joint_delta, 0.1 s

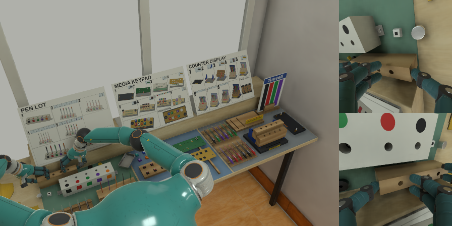R joints 100 8 -91 38 -70 51 131, 604 146 61, 16 40 -90, -9 92 39, 53, tips 0 -37 146, 12 33 147, -12 33 147. L joints 84 65 -89 66 133 -53 -103, 597 290 63, 16 -49 -85, 26 86 -45, 52, tips 0 37 145, 12 -33 147, -12 -32 146. Torso joints 462. Base. Camera -551 156 1259, 70 -34 -63, -43 -90 0

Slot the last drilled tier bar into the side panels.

R510505503510503505503486t500504500i500500500m500500500 L509507502512497495511487t500497500i500501500m500500500 B500500500
